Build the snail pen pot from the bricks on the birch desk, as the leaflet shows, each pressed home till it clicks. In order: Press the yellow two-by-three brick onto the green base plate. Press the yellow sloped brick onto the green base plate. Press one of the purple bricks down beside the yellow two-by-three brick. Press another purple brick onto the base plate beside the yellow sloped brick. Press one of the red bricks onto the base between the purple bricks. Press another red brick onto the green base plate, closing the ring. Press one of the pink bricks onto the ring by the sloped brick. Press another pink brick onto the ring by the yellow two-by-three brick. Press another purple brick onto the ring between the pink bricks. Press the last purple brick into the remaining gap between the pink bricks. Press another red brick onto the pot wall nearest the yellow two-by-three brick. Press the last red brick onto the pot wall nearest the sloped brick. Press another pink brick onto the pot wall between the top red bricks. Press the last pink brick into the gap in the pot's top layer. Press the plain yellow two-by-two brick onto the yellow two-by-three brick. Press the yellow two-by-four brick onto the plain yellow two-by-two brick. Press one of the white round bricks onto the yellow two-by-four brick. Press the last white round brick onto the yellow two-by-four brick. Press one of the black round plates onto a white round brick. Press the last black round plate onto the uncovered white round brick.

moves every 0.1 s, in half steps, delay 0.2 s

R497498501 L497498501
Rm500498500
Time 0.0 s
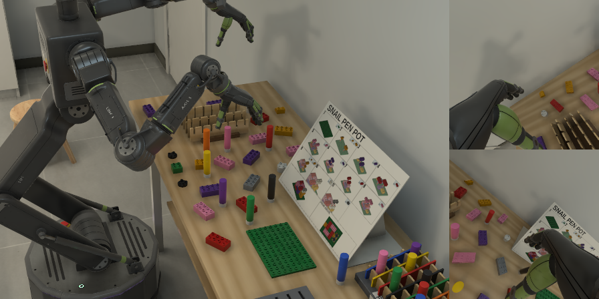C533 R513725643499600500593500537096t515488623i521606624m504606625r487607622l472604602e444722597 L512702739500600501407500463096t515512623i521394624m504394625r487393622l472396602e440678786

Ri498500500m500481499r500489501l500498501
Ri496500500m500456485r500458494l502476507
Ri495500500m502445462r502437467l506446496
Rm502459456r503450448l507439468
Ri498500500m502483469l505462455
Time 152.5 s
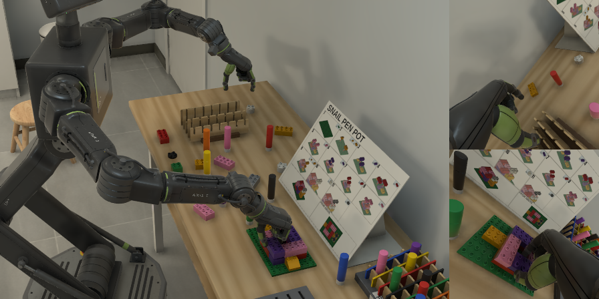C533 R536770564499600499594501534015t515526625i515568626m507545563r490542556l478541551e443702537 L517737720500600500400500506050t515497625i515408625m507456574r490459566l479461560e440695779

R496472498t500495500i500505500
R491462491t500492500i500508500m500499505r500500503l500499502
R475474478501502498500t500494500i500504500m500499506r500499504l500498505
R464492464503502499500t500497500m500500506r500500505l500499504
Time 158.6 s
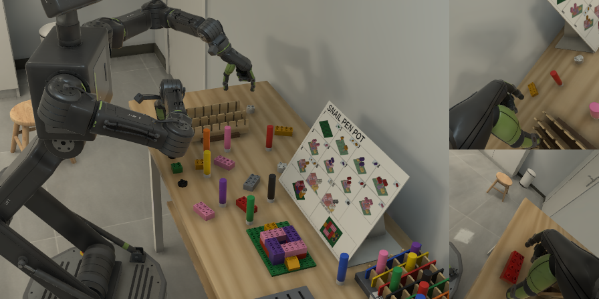C533 R449770709500600500470500596059t515496625i515597625m507544574r490540566l478540559e469721611 L517737720500600500400500506050t515497625i515408625m507456574r490459566l479461560e440695778

R499518497e494512504
hold
R498498499500500500500
hold
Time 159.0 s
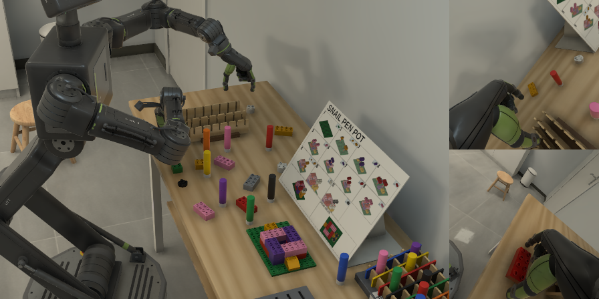C533 R449776709500600500470500596059t515496625i515597625m507544574r490540566l478540559e466726611 L517737720500600500400500506050t515497625i515408625m507456574r490459566l479461560e440695778

Rt500504500i500494500
hold
R496496498i500494500
Rt499503499i500494500
Rt499503499i500494500
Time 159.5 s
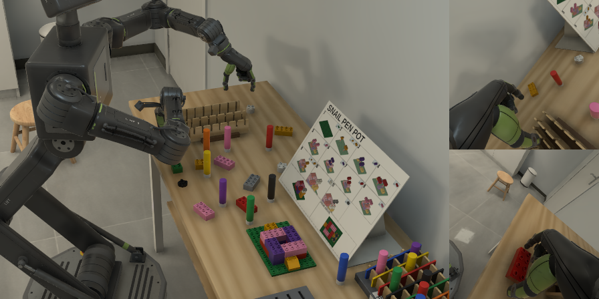C533 R449776709500600500470500596053t516500625i515592625m507544574r490540566l478540559e466726611 L517737720500600500400500506050t515497625i515408625m507456574r490459566l479461560e440695778

Rt500504500i500494500
Rt500506500i500494500
R499496497t500506500i500494500
Rt500505500i500495500
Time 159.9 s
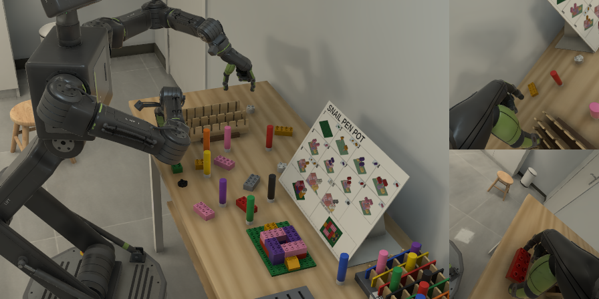C533 R449776709500600500470500596045t515504624i515584625m507544574r490540566l478540559e466726611 L517737720500600500400500506050t515497625i515408625m507456574r490459566l479461560e440695778

hold
R498498499t501511500i501489499m500500498r500500498l500500498
Rt501518499i502482498m500500497r500500497
Rt501520499i502481498m500500497r500500497l501500497
Rt501521498i502480497m500500497r500500497
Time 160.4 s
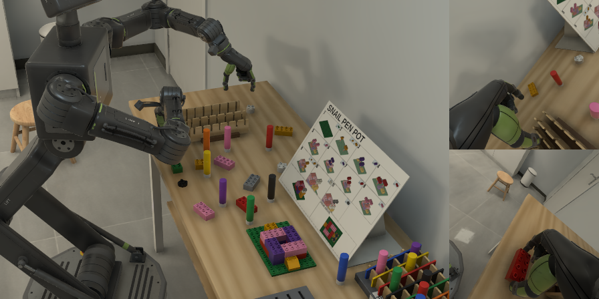C533 R449776709500600500470500596040t515507624i515581625m507544573r490540565l478540558e467726611 L517737720500600500400500506050t515497625i515408625m507456574r490459566l479461560e440695778

Rm500500497r500500497l501501498
Rm500500497r500500497l500500498
Rm500500497r500500497l500500498
hold
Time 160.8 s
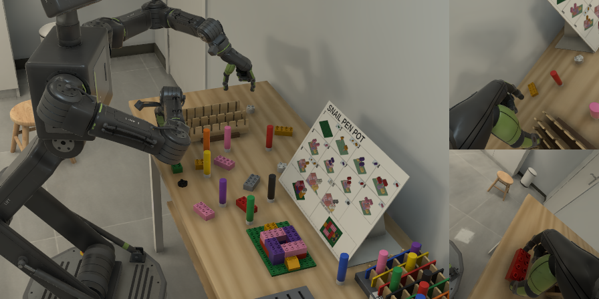C533 R449776709500600500470500596039t515508624i516581625m507544569r490540561l479540555e467726611 L517737720500600500400500506050t515497625i515408625m507456574r490459566l479461560e440695778

Rm500500497r500501497l500501498
hold
Rm500500497l500501498
hold
R499498497i501480497m500501498r499501499l500501499
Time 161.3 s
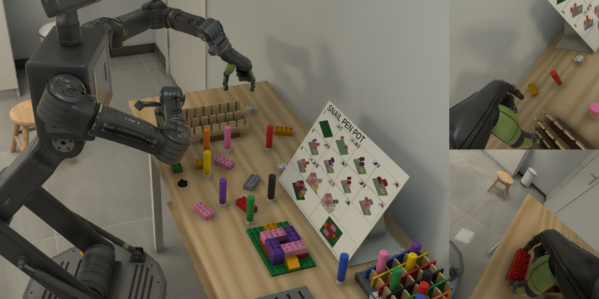C533 R449776709500600500470500596039t515508624i516581625m507544565r490541558l479541553e467726611 L517737720500600500400500506050t515497625i515408625m507456574r490459566l479461560e440695778

hold
hold
Rr500502499
hold
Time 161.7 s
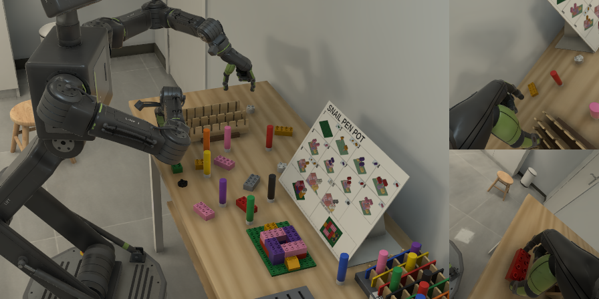C533 R449776709500600500470500596040t515508624i515580625m507545562r490542556l478542551e467726611 L517737720500600500400500506050t515497625i515408625m507456574r490459566l479461560e440695778

R502482492
R508458482500504500500
R526440462499512502500
R546432433499522502500
R561434411499528502500
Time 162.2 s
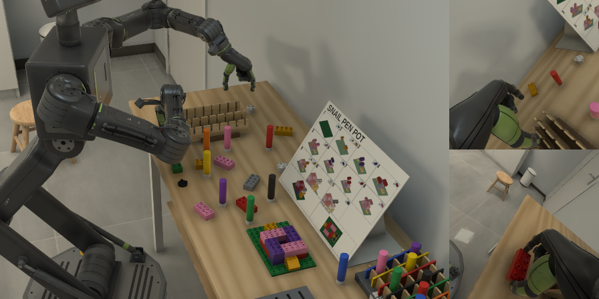C533 R450772707500600500472500596040t515508624i515580625m507545562r490543556l478542551e468724609 L517737720500600500400500506050t515497625i515408625m507456574r490459566l479461560e440695778

R564440404499530502500
R566444405499532502500
R567446403500532504500
R567448403500530504500
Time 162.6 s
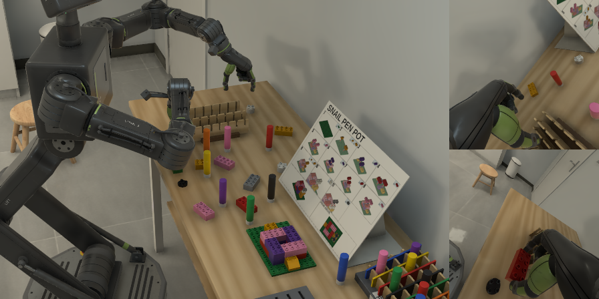C533 R463758690499600500491500600040t515508624i515580625m507545562r490543556l478542551e471718591 L517737720500600500400500506050t515497625i515408625m507456574r490459566l479461560e440695778

R569448402499530502500e482462415
R567454401499532502500e476464418
R568464399501532503500e469474424
R572476396501534503500
